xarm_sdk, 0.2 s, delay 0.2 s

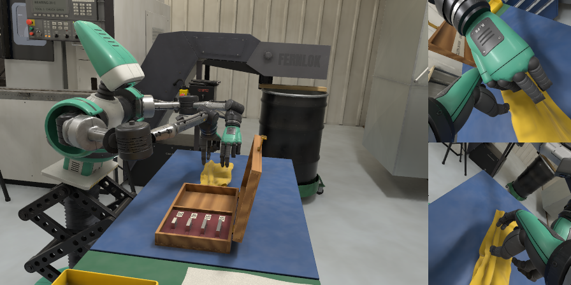R 477 28 916, 0 -1 -100, -2 100 -1, 50, tips 15 14 124, 24 80 126, 7 79 125, -10 40 66, -21 40 60. L 559 31 913, 0 0 -100, -1 100 0, 51, tips 15 -14 124, 24 -80 125, 6 -80 125, -10 -40 66, -21 -39 60. Base. Camera 668 -1249 1344, -12 96 -27, 99 14 5
right.set_servo_cartesian([477.3, 28.3, 915.8, -179.7, -0.2, -179.0])
right.set_gripper_position(445)
right.move_thumb(15.1, 14.2, 124.5)
right.move_index(23.7, 79.7, 125.5)
right.move_middle(6.6, 79.2, 125.5)
right.move_ring(-10.1, 40.2, 66.3)
right.move_little(-21.5, 39.5, 59.7)
left.set_servo_cartesian([558.7, 30.9, 912.8, 180.0, 0.1, -179.4])
left.set_gripper_position(449)
left.move_thumb(15.2, -14.0, 124.4)
left.move_index(23.6, -79.6, 125.0)
left.move_middle(6.1, -79.8, 125.0)
left.move_ring(-10.1, -40.1, 66.4)
left.move_little(-21.1, -39.3, 59.6)
base.move(0.0, 0.0, 0.0)

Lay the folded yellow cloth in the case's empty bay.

right.set_servo_cartesian([486.7, 29.7, 882.0, -179.8, -0.2, -178.3])
right.set_gripper_position(444)
right.move_thumb(15.1, 14.4, 124.5)
right.move_index(23.2, 79.6, 124.9)
right.move_middle(6.7, 79.3, 125.5)
right.move_ring(-10.2, 40.2, 65.7)
right.move_little(-21.3, 39.5, 59.8)
left.set_servo_cartesian([568.2, 33.8, 879.3, 180.0, 0.1, -178.6])
left.move_thumb(15.4, -13.2, 124.4)
left.move_index(23.5, -79.8, 125.7)
left.move_middle(6.0, -80.4, 124.8)
left.move_ring(-10.2, -40.3, 65.7)
left.move_little(-20.8, -39.3, 59.8)
base.move(0.1, 0.1, 0.0)
